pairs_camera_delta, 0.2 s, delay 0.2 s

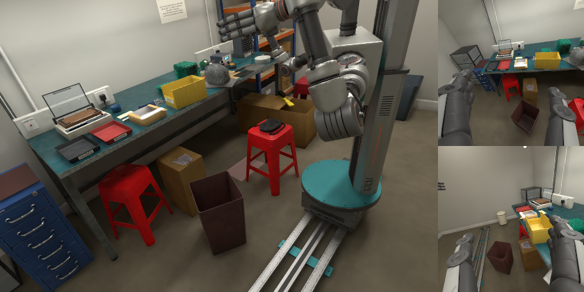R 146 -675 1459, -74 54 -39, -59 -27 76, 126, tips 0 -75 145, 23 74 147, 0 74 147, -23 74 147. L 59 -365 795, -75 11 65, 60 -28 75, 126, tips 0 76 145, 23 -74 147, 0 -74 147, -23 -74 147. Base. Camera 1318, -15 -84 -53

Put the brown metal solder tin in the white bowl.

R: position x=-10 y=+2 z=+37 rotation rx=+3.5 ry=+6.3 rz=-2.9 grip=-15 thumb thumb_x=+0 thumb_y=+12 thumb_z=+0 index index_x=+0 index_y=-12 index_z=+0 middle middle_x=+0 middle_y=-12 middle_z=+0 ring ring_x=+0 ring_y=-12 ring_z=+0 | L: position x=+0 y=+0 z=+0 | base forward=+0 left=+0 turn_left=+0.0
